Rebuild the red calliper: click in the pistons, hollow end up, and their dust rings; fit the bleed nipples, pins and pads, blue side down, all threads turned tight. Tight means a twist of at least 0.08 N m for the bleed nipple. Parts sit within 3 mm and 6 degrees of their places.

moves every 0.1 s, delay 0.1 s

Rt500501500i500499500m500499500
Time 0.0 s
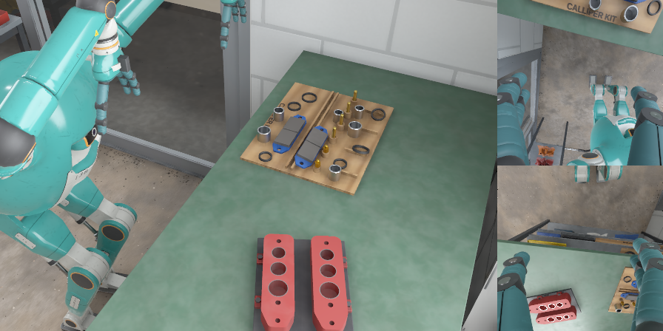C543 R424667481499600500527500596126t500425646i512574647m488574647e392640422 L485670573500600500472500404126t500575645i512426647m488426647e444647624

R501500499500501500500t500509500i500491500m500491500 L499503502
R501501498500502500500t500512500i500488500m500488500e503504498 L497508505
R503502495500504500500t500511499i500489499m500489499e504506497 L493518512e498515518
R505504492500507500500t500508499i500490499m500490499e502507495 L490529519
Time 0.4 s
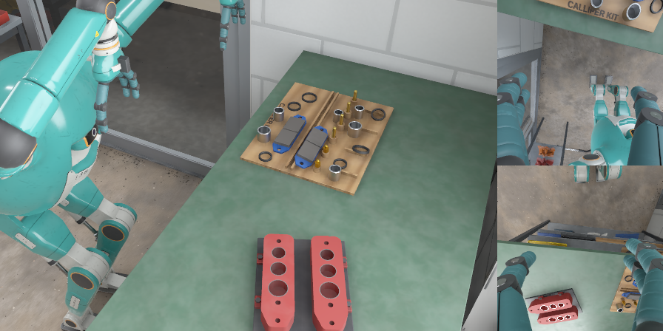C543 R424667481499600500528500596114t500433646i512565647m488565647e392641422 L485671574501600500472500404126t500575645i512426647m488426647e443648626

R506505489500510500500t500506500i500489500m500489500e500507494 L486542527e489530536
R507506486500512500500t500506500i500488500m500488500e497506493 L483552533e482535541
R509506485500514500500t500506500i500488500m500488500 L482559535e474534542
R510507484500515500500t500507500i500488500m500488500 L483562535
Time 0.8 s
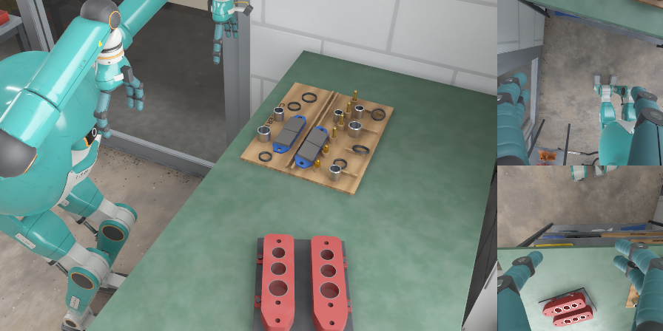C543 R427670475499600500543500590089t500444646i512550647m488550647e392644419 L478692587501600500472500404126t500575645i512426647m488426647e439660640

R510507483500514500500t500508500i500488500m500488500 L485565533
R510507483500514500500t500509500i500490500m500490500 L487568530
R509507483500515500500t500509500i500495500m500495500 L490570527
R509507484500515500500t500509500i500497500m500497500 L492571524
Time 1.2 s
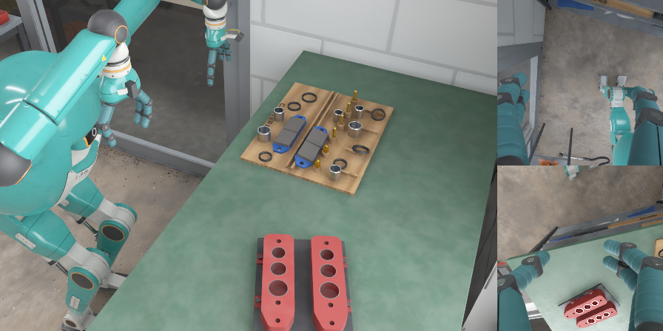C543 R431673468499600501562500578066t500453646i512536647m488536647e390646416 L472720600500600499472500404126t500575645i512426647m488426647e425672655

R509507484500515500500t500509500i500498500m500498500 L492572521
R510507483499514500500t500504500i500495500m500495500 L491572518e487509507
R510508483499514500500t500518496i500484497m500484497 L489573515e494507504
R510507483500515500500t500505499i500497499m500497499 L486572512500500499500e502504500
